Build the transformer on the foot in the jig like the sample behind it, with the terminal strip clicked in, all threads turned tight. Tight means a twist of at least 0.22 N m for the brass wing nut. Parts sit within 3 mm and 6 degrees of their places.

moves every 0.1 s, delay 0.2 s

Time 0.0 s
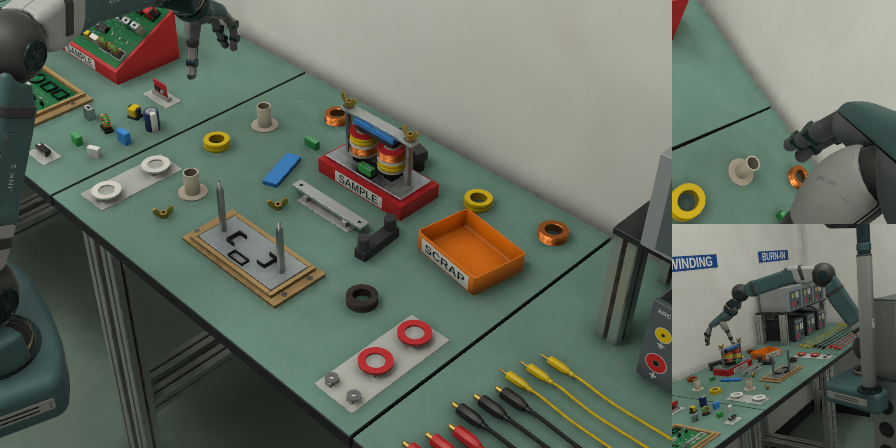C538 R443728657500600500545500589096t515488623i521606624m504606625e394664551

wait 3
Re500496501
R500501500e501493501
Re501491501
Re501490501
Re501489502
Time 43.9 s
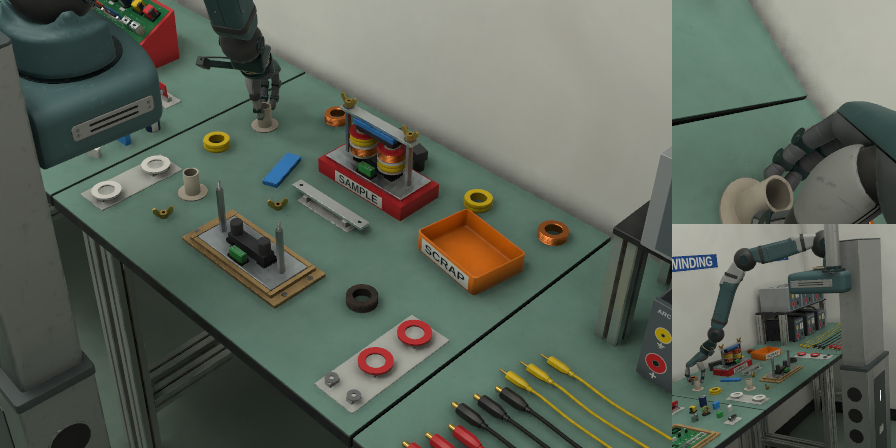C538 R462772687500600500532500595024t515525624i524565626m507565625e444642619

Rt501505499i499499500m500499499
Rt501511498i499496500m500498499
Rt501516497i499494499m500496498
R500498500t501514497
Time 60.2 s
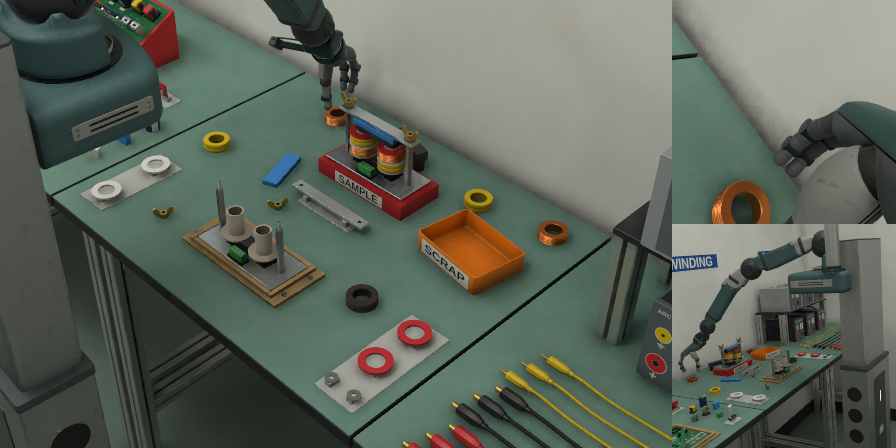C538 R498768692500600500549500587059t515510625i524584625m507584626e457653611

R500509500e500509500
R500511500e500511500
hold
R500502500
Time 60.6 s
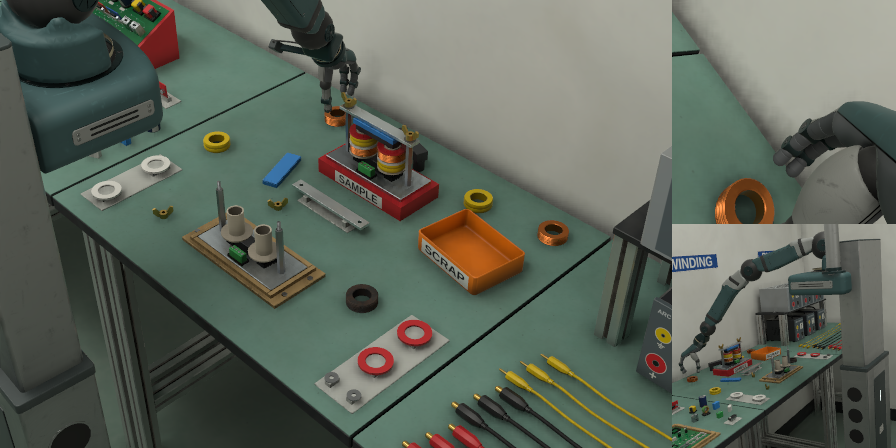C538 R498771692500600500549500587059t515510625i524584625m507584626e457656611

hold
hold
hold
R500507499
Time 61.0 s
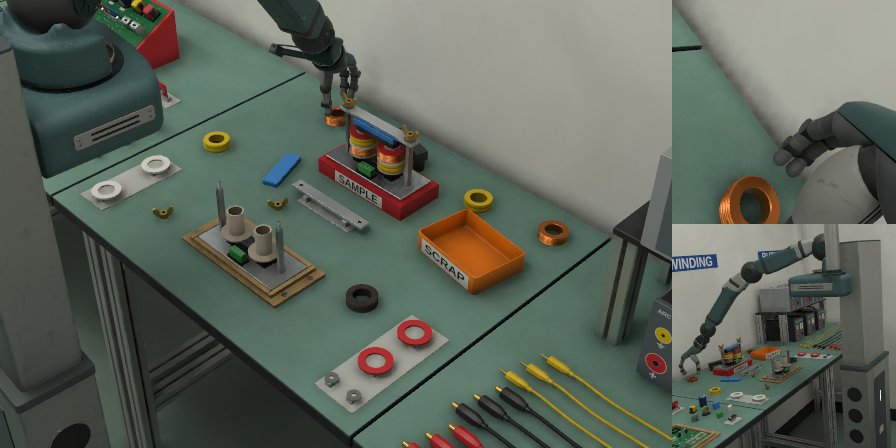C538 R498772692500600500549500587059t515510625i524584625m507584626e457657611

R500513499
R500516499
R500515500
R500513500
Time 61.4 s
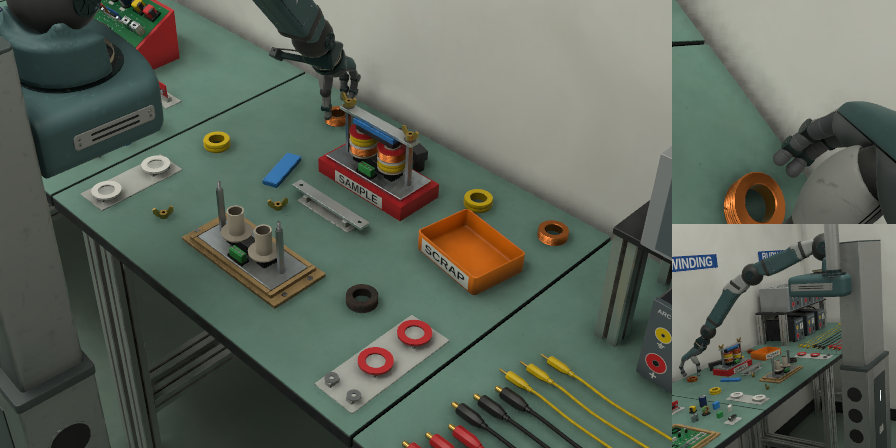C538 R498775692500600500549500587059t515510625i524584625m507584626e456663610

R500508500
R500504500
hold
Rm499500500
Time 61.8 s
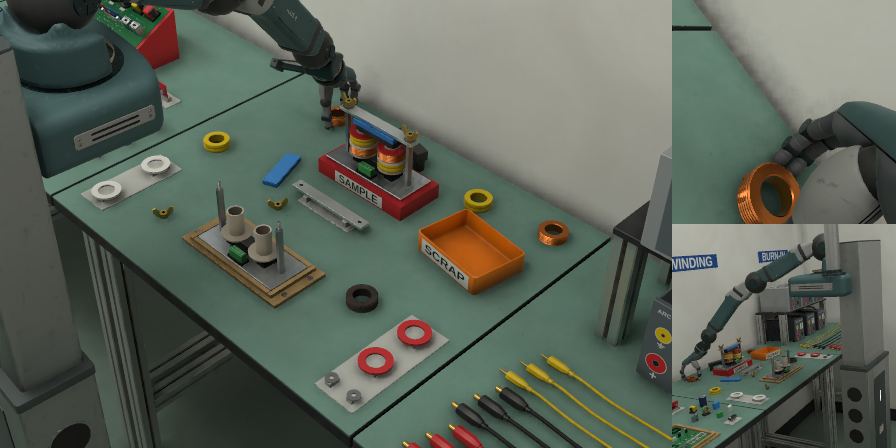C538 R499779692500600500549500587059t515510625i524584625m507584625e455669608

hold
Rt500505500i500495500m499495500
R499500499m500495500
R499499499i500495500
R500499499t500504500i500495500m500495500
